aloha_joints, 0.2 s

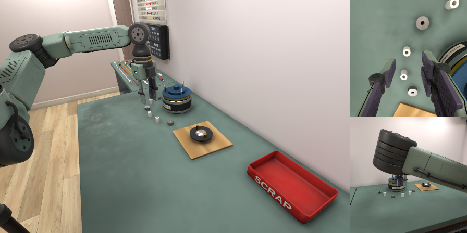R joints -66 107 80 106 70 95 -134, 682 80 92, 0 0 -100, 100 3 0, 41. Torso joints 584. Base. Camera 319 -465 403, 58 61 -54, 71 -70 -4
[-1.153, 1.876, 1.391, 1.856, 1.225, 1.650, -2.346, 0.34, 0.584, 0.000, 0.000, 0.000]

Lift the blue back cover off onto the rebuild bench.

[-1.079, 1.923, 1.352, 1.717, 1.184, 1.724, -2.310, 0.35, 0.584, 0.000, 0.000, 0.000]
